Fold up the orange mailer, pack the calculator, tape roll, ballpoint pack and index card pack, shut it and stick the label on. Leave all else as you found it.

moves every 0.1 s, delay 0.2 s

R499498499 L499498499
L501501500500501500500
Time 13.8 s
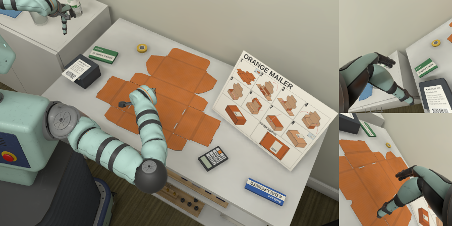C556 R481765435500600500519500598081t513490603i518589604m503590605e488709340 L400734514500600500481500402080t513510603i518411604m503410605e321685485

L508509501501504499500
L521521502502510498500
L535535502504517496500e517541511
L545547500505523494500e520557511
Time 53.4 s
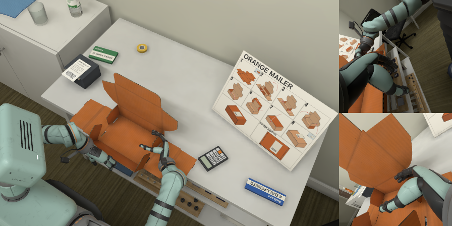C556 R481787411415500553551521583071t513498605i517581605m504581605e475801304 L438799389500600500404500526052t513493605i518428606m503428605e352786414

L514493521500497500500
R501507500498500502500t500499500i500501500m490508498 L514497520
R500510499505500498500 L509499512500499500500
R498513497511501493500m490509499e492502493 L503499504
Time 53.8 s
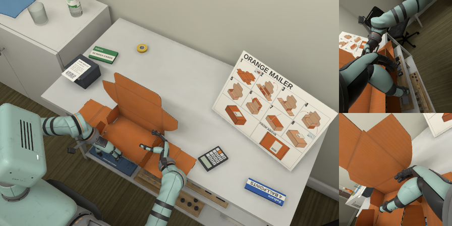C556 R481787411415500553552521583071t513498605i517581605m504581605e475801304 L443796398500600500403500523053t513494604i518428606m504428605e356781419

R497515496514501492500e497501490 Lm499499500
R498514496514501493500e497501493 L497500501t500496500i500502500m499503500e497503497
R500511498508501496500m490503498e498501497 L481505501500498500500t500494500i500508500m499508500e480507494
L463511503499495499500i500510500m500510500e457509488
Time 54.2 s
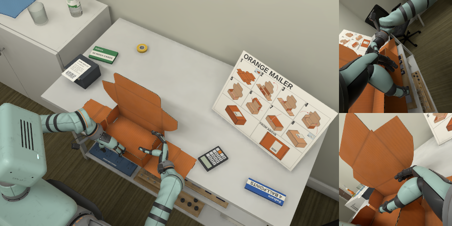C556 R480790410416501554554500584074t513497605i517582605m503586605e472802302 L445795401500600500403500523053t513494604i518428606m504428605e358781420

Rt498505501i500496501m498500500 L451518511496490492500t500495500i500504500m500505500e431515470
Rt498512501i500492501m500496501 L448524521493486484500t500496500i500504500m500504500e415517449
Rt498518501i500488501m500493501 L447528525491484481500t500496500e417509436
Rm499494501 L447528526491483481500t500496500e429498434
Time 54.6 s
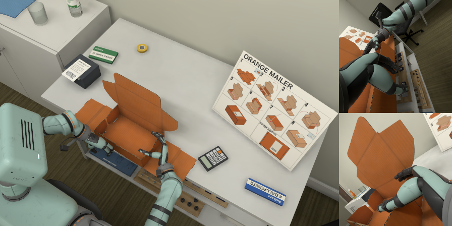C556 R480791409416500555554490583072t515499605i517581606m504587605e472802301 L429802405510599496401510512039t513488604i518435606m503436605e329787406

Rt498508499i500496500m497495500 L449526528489481484500t500494499i500505499m500503499e445490444
Rt498498500i500502500 L450524531485479486500t500499500i500501500m501500500e461488456
Rt498493500i500505500 L452521534479477489500e475489469
Rt498490500i500506500m497499500 L455519536475476491500m500499500e485493480
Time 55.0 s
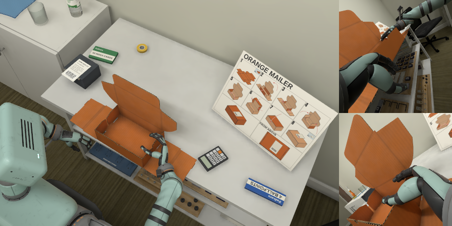C556 R480792409416500555554491583049t515514606i517571606m507580606e472802301 L407813416537592486408535482031t513483604i518439605m503439605e304784383

Rt498491499i500506499m497500500 L463517538476476492500e495499488
Rt497492499m497501500 L473515539480478492500
Rt497493499i500503499 L493510537488482491500
Ri500502500m497501500 L511506532495486492500
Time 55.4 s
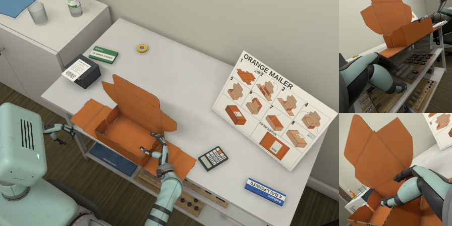C556 R480792410416500555554492583060t516506606i518577606m507580605e472802301 L390820432557578473427533440033t513484604i518438606m503438605e301783377

Rt496495499i500502500 L512502519499492496500
Rm497501500 L505500506
L502499501
Ri500501500
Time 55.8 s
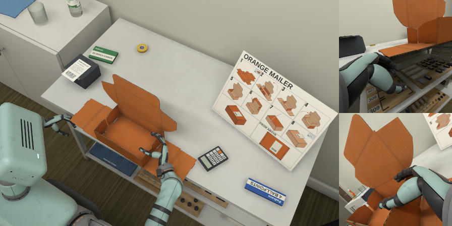C556 R480792410416500555554492584066t517502606i518580606m507580605e472802301 L392823443568570477441534427033t513484604i518438606m503438605e307787379

Rt496497499
L501495499
L503482498500501500500
L505469499499504500500
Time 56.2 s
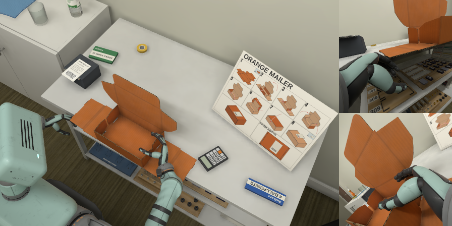C556 R480792410416500555554492584068t517501605i518581606m507581605e472802301 L392823443568570478441534427033t513484604i518438606m503438605e307787379

L506460501498509502500
L507455502498513504500
L512455503500517504500
L519458504503519504500
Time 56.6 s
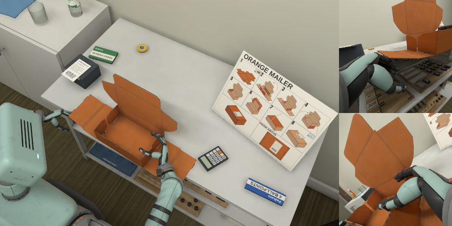C556 R480792410416500555554492584068t517500605i518581606m507581605e472802301 L393811443565571472435532431033t513484604i518438606m503438605e303781386

L526461504507520506500i500499499
L530464503512521508500
L534467502517522508500
L537471500520523507500
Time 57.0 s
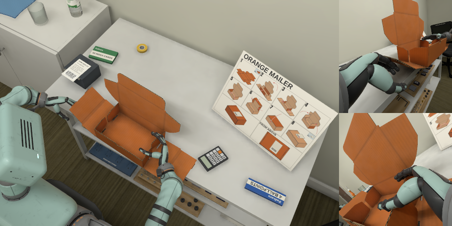C556 R480792410416500555554492583069t517500605i518581606m507582605e472802301 L401793444550577460417529453033t513484604i518439605m503438605e304770405

L540475498523523507500
L541480497526522506500i500498500
L539486495526520505500i501498501
L534492493524518505500
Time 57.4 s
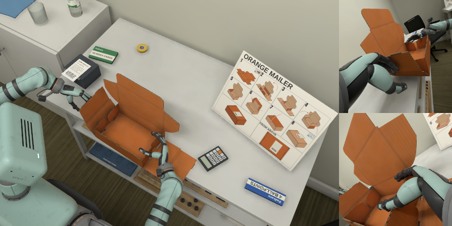C556 R480792410416500555554492584069t517500605i518581606m507582605e472802301 L418781445525594476403525498033t513484604i518438605m503438605e324761427

L526500493522517503500
L521508494521517502500
L520513494524518501500i499500500
L520516493526517499500i499501500m500499501e519517495
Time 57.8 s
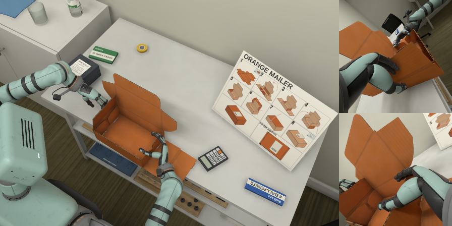C556 R480792410416500555554492584069t517500605i518581606m507582605e472802301 L431780444516599505406513533034t513484604i518437605m503438605e338759433

L517520493523511496500e511525488
L511523494517506494500
L505521496509502496500i500495501
L503518498504500500500t500496500i501501501m500505500
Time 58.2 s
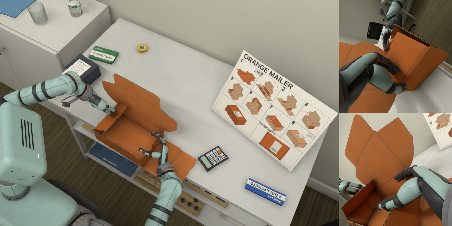C556 R480792410416500554554492584069t517500605i518581606m507582605e472802301 L438786443522592532415501553031t513484604i517442605m503438605e343765430

L504518498505500506500t500495500i501504500
L505519497507500510500m500506500
L506520497508499512500t500501500i501500500m500506500
L505518497507499512500t500499500i500498500m500506500
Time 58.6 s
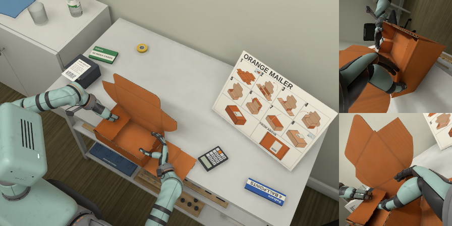C556 R480792410416500555554492584069t517500605i518581606m507582605e472802301 L441794442523588542417495555028t513482604i517440606m503441606e344771427

L504510497m500506500
Li500502499m500501499
L500502500t502477495i499512497m500505497
L499502501t504463488i499521493m501509495
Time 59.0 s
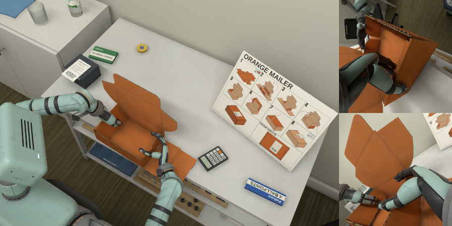C556 R480792410416500554554492584069t517500605i518581606m507582605e472802301 L442800441510586551419478554032t512488605i518440605m503447606e350770428

L498501501t505457482i499524491m501513494
L497500500t505465484i500519492
L497500501t505465484i500520491m501512495
L497500501
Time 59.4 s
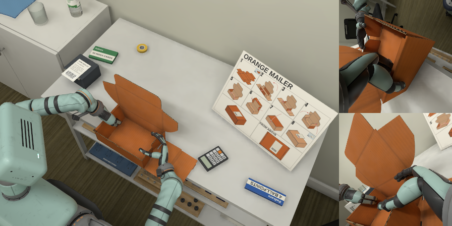C556 R480792410416500555554492584069t517500605i518581606m507582605e472802301 L442800442510586551419478554018t512479604i517448604m504450604e350770428

L497500501t504467484i497520491m500512496
L497499501t503472486i499516493m500511496
L496499502t503471486
Li498518491m500512494
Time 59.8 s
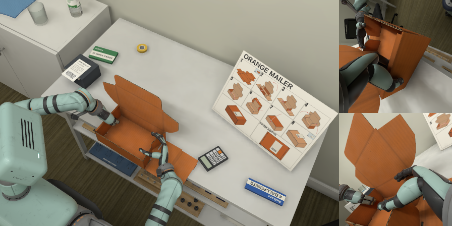C556 R480792410416500555554492584070t517499605i518581606m507582605e472802301 L441800442510586550419478554004t513471602i517454602m505454602e348770428

L497500502m497514493
hold
hold
hold
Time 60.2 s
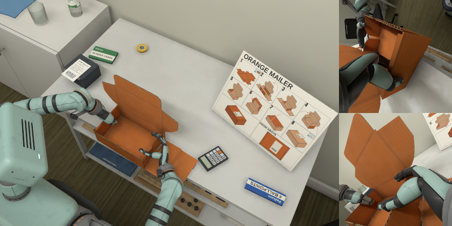C556 R480792409416500555554492584069t517499605i518581606m507582605e472802301 L440800442510586550419478554004t514471603i519454603m506454604e347770428

L498502501t503474486i498515492m501511494
L498504501t502478489i498512494m501509495
L499506501t502481491i498510495m502508496
L499507502t502483493i499509497m502507497
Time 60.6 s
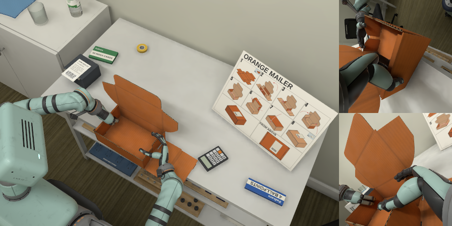C556 R480792409416500555554492584069t517499605i518581606m507582605e472802301 L440800442510586550419478554003t513471603i518454603m502455604e347770428

L499509502500499501500t502484494i501508497m502506497
L499510502t502485495i501507498m500505498
L499510502t503484495i500506498
Lt503484495m500503499
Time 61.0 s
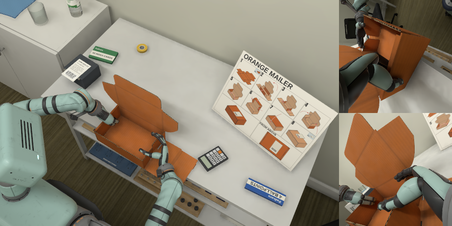C556 R480792409416500555554492584070t517499605i518581606m507582605e472802301 L440801442510586551418478554004t512472603i517455603m503455604e348770428

Li499505498
L498506502t503484494
Lt502488497i500503499m500502500
L499504501t501496499i500501500m500501500
L499502500t500501500i501500500m500499500
L500501499t500501500i500499500
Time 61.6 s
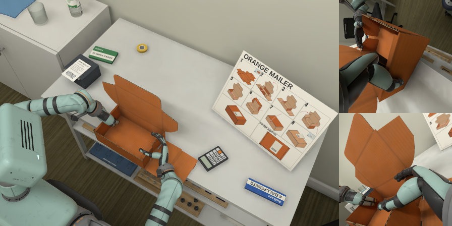C556 R480792409416500555554492584070t517499605i518581606m507582605e472802301 L440802442510586551418478553005t511473603i517455603m503456603e348771428

L500499498t500502500i500498500m500498500
L500496498500499500500t500502500i500497500m500497500
L500492498497498499500t501505500i500493501m500492501
L498473500485496497500t501512500i500486502m500484501e499490507
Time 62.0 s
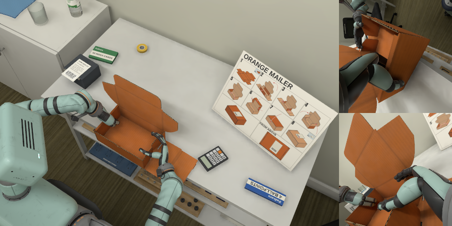C556 R480792410416500555554492584069t517499605i518581606m507581605e472802301 L440802442509586551419477553009t511476604i517454603m503455603e348771428

R499502499 L500456500472494495500t501516500i500480502m500481501
R501498498498499502500t496497500i500501500m497501500 L520462489468491500500t501515500i500481501m500482501
R503493497496499503500t496495500i500503500m497503500 L541480477470489506500t501509501m500487501
R505489497496500504500t498495500i500504500m498504500 L545509474480489507500
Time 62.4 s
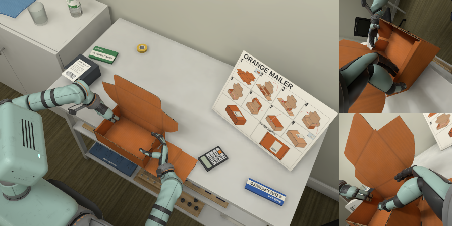C556 R480792410416500555554492584069t517499605i518581606m507581605e472802301 L440792441510594531415492552032t512485604i517441605m503441605e348766431

R507487495496500501500t499503500i500498500m498497500 L537532477490492504500
R513489484495500488500t500510500i500491500m499490500 L520536485496496501500
R520492472495501476500t500511500i500490500m500488500 L505530494
R527497463495501471500t500509499i500491499m500488500e523486469 L499523499
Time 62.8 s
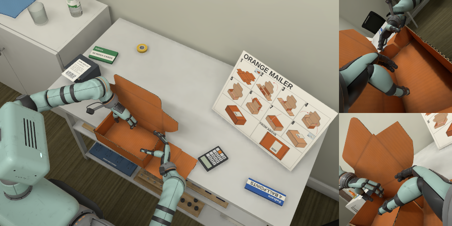C556 R483787407416504554554498584073t513497605i518582606m504582605e480799296 L459797430500600500408499539053t513494605i517428605m503428605e368766430

R531504458495501471500t500509499i500491499m500488500 L498518500
R532510455496500475500t500510500i500490500m500489500 L499512500
R532515454496499478500t500504500i500495500m500495500 L499509499
R533517454496499479500t500504500i500495500m500497500e500488470 L499507499
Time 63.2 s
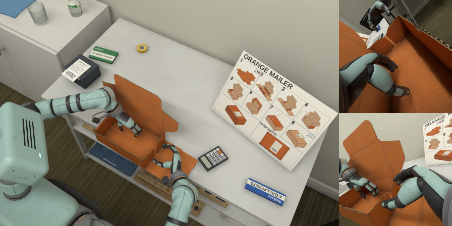C556 R496789391427542554552482584047t513509604i518570605m503567605e488793280 L459806429500600500408500539053t513494605i517428605m503428605e367771427

R532518454497499480500t500503500i500496500e496490474 L499506500
R530521457497499482500t500504500e493493478 L499506500
R525526464498500485500m500498500
R511539482500501491500t500511498i500493499m500495499 Lt500498499i501499500m501498500
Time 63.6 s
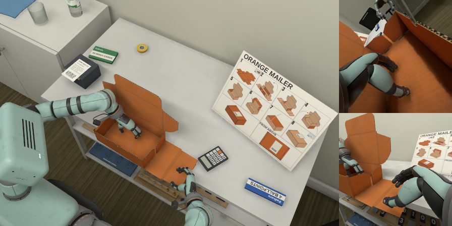C556 R509796373441563551545473585037t513514605i518564605m503563605e487788269 L459808429501600500408500539054t513495605i517428605m503429605e368771426

R495550499502502498500t500501500i500499500m500499500 Lm501498501
R483545511502501500500i500501500m500501500 Lm501497501
R478533514 Lt500497500i500499501
R485518509 Lm500497501
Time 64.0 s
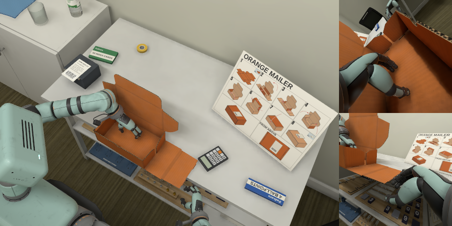C556 R514816364451570552542466584027t513520604i518559605m503560605e476794270 L459808429501600500408501539054t513495604i518428605m504429605e368771426

R494505503 Lt499496501i500499501
hold
hold
R498485501e501499498
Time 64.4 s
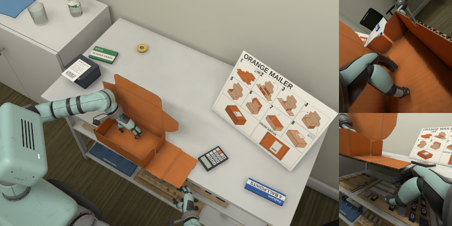C556 R509823368451570552541466584032t513517605i518562605m503562605e473796272 L459808429501600500408501539054t513495604i518428606m504428605e368771426

R496469502499499501500e508495494
R497460503497493501500 Lt499496500i501498500
R499456506496487501500
R499456511497484499500
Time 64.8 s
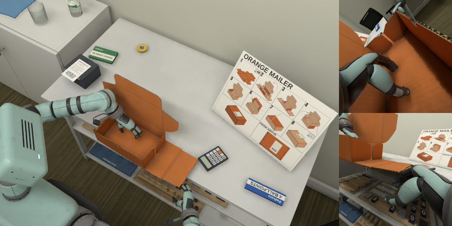C556 R508817368451570552541467585032t513517605i518562605m503562605e474795270 L459808429501600500408501539054t513495605i518428606m504428605e368771426

R496458517498482496500 Lt499496500
R493460523497480492500 Lm499498501
R491463528497479488500e545479536
R489467531500478483500 Lt499495500
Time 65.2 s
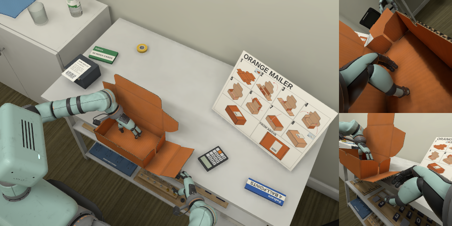C556 R507798372443574535520471594032t513517605i518562605m503562605e494786272 L459808429501600500408501538054t513495605i518428606m504427605e368771426

R487471534502477479500 Li501498499
R484475536503478476500
R481479536504478474500
R480485533505479474500 L498506500i499500500
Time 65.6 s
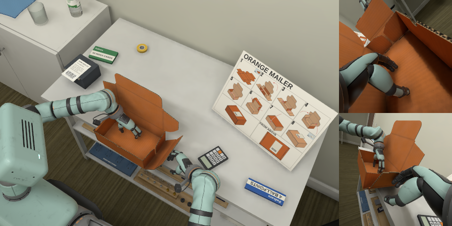C556 R502785385455588516480472594032t513517605i518562605m503562605e512776290 L459808429501600500408501539054t513495604i518428605m504428605e367771426

R481491530506481476500e503493544 Lt499494500
R484499523506482479500e496500534 Li499501500
R486507517506483481500 L499506500
R486512516509483479500 Li500501500
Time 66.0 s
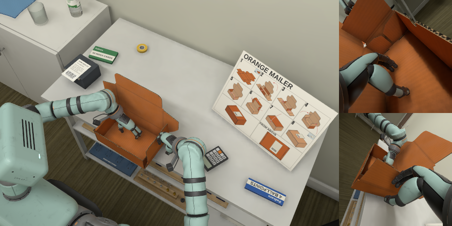C556 R494779401490599514439483578032t513517605i518562605m503562605e517770314 L459808429501600501408500539055t513494604i518427605m503427605e367771426

R485515516512482476500 Lt499494500
R487519513513487480500
R490523509512494486500 Lm500498502
R494522504508498492500
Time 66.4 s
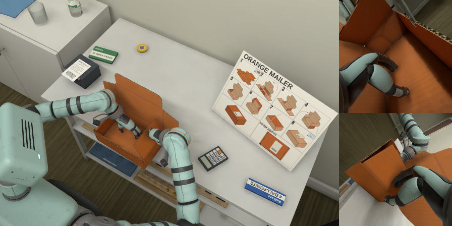C556 R490784407515595527420496559031t513517605i518561605m503561605e514773320 L459808429501600501408500539054t512494604i518427605m503427605e367771426

R497519502503499496500t500503500i500501501m500497500
R498518502498500494500t500505500i500498501m500495500e492508503 Lt500494500
R497520503493501490500t500505500m500495500e494504510
R496521504491501488500t500505500i501501500m500495500 Lm501499501
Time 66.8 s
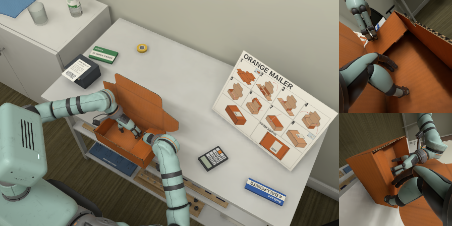C556 R487792410526588540416500554031t513517605i517560605m503562605e507781318 L459808429501600500408501539054t512494604i517428605m503427605e367771426

R496518504492501488500t499500500m500495500
R497511502495500493500t500501500m500495500
Rt501510498i500494499m500498499
Rt503527492i499484496m500495498
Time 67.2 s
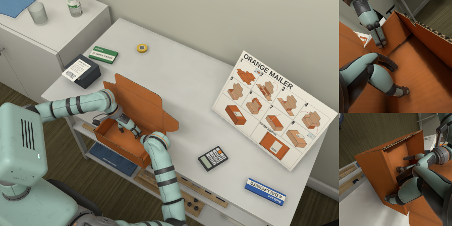C556 R486800412541586530418520553027t512518605i518561605m503556605e505781323 L459808429501600500408501539054t513494604i517428605m504427605e367772426

R502500499t505540483i499476492m501491496 Lm500500501
R502500498t506542480i499477491m501489495
R501499498t505539480m501489495 Lt500495501
R501499498i500479492m500489495
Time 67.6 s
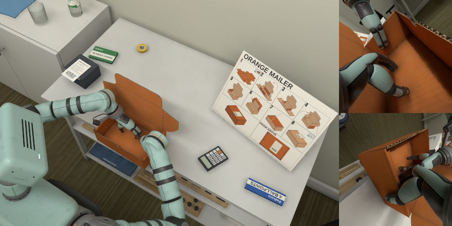C556 R486801412542586529418523552019t513522604i517555604m503552604e505781323 L459808429501600501408501539053t513494604i518428605m504427605e367772426

R501499498t505535481
R500498499t505531483i500485493m500491497 Lt500493500
R501498499i498484493 Lt500497500i500501500
R501498498 Lt500495500i500504500m500501500
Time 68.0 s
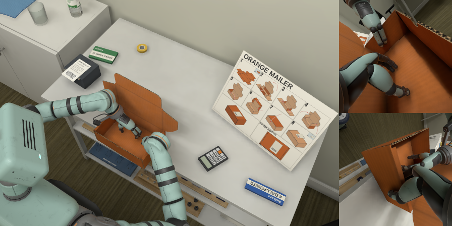C556 R488801411542586529418523553004t513531602i518548603m504547602e506781322 L459808429500600501408500539054t513495605i517428605m504429605e367771427

R502498498i502483492m500491495 Lt501491500i500507501m500503500
hold
Lt500493500i500502500m500502500
Lt500496500i500501500m499500500
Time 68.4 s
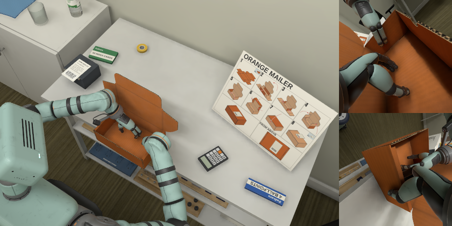C556 R488800410542586529418522552004t513532602i517549604m504548604e507780322 L459808429500600501408500539052t513494605i517431605m504429605e368771427

Lt500497500i500501500m500498500
Rt504525486i503483492 Lt500498500i500499500
R502501500t503521490i503486494m501492496 Lt500499500
R502503499501501500500t503518492i503488495m501493497
R502505499t502516493i503490496m501494498
R503508499500501501500t502515494i501491497m501495498 Lt501500500i500499500m500499500
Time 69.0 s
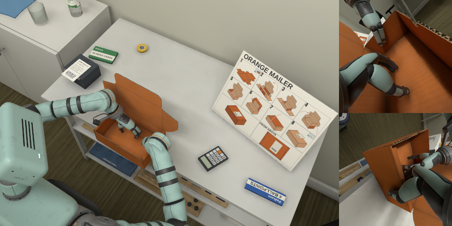C556 R488801410542586529418522552004t512532602i515549603m503548603e506781321 L459808429500600500408500539051t512493605i517430605m504430605e368771427

R503510499t502514494i501492497
R503511499t503515494m501498499 Lt500501500
R503510499i500493498m500498500
Rt504514495i500494498
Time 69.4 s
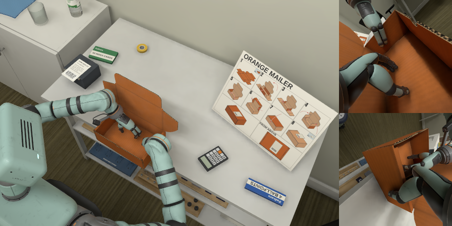C556 R488802410541586530418521553005t511531603i517549603m503548603e506781320 L459808429500600501408500539051t512493604i517430605m504429605e368771426

Li501498500
hold
R503505499t504517493i500491496m500496498 L499504500
Rt506527485i499483492m501492496 L499494499m500498500
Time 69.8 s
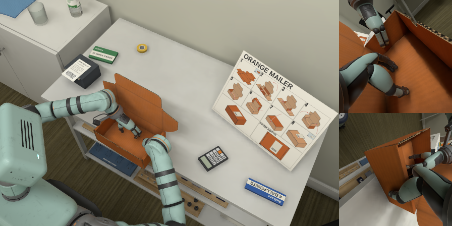C556 R488803410541586530418521553005t511531603i518549603m503549603e506782320 L459808429500600500408500539051t512494604i517430605m504429605e368771427

R502504498t506529483i499482491m501491496 L499481498t500497500i500504500m500502500
R501504498t506531482i499481491m501490496 L498464495501491499500t501491500i500510500m500508500
R500504498499501499500i499481492 L497452493502480498500t500488500i500512500m500512500e490487510
R500503497 L496441491502473497500t501494500i500504500m500502500e493483511
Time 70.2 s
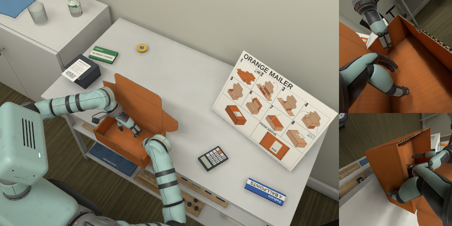C556 R488803410541586530418521553004t512532602i518549603m504548603e506782320 L459803429500600501407500537050t512493605i518430605m504429605e367770428

L496435491502469496500t501479496i500513498m500506499e499475514
L499434493503467494500t500498500i500502500m500503500e507469515
R501503498 L502434495504466492500t500497499i500503500m500502500e515465513
L504433497505465489500t501487496i499509498m500507499e523460511
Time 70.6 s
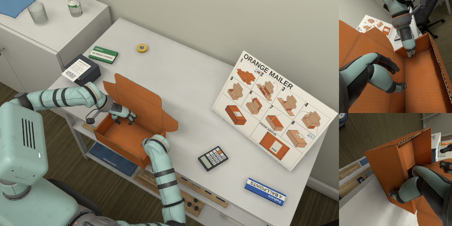C556 R488803410542586529418521554004t511532603i515548603m504548603e506782320 L457777426505600506400505495025t513478604i518442604m504437604e364761433

L506432499505464488500t500503501i500498501m500501501e529454509
L508434502504465488500e533449504
L512437506504467487500m500498501
L519450517501474487500
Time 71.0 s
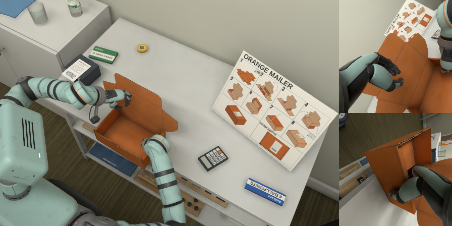C556 R488803410542586529418521554004t510532603i515548603m504548603e506782320 L459747426515597518419523446016t513473603i517446604m504442605e373744439

L524467527497482489500i500499500
L522488527497491493500
L516506522t500495500i500504500m500503500
L508516513i500505500m500505500
